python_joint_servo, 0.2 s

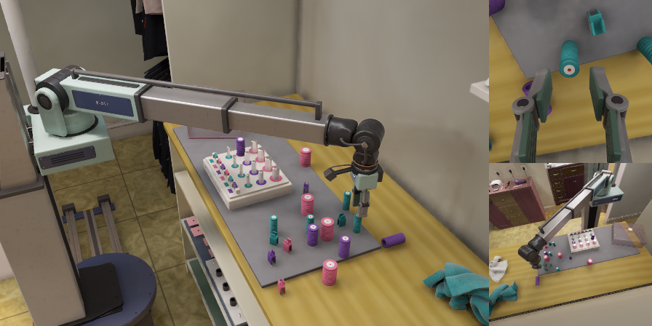R joints 45 92 252 252 0 -92 -30, 733 -680 960, 0 0 -100, 25 97 0, 36. Torso joints 668. Base. Camera 71 -1564 1854, 29 77 -57, 93 -37 -3
arm.servo_j([0.784, 1.601, 0.252, 0.252, 0.003, -1.602, -0.531])
arm.gripper.move(0.036)
torso.move(0.668)
base.move(0.000, 0.000, 0.000)

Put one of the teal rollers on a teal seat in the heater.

arm.servo_j([0.785, 1.580, 0.252, 0.252, 0.003, -1.580, -0.532])
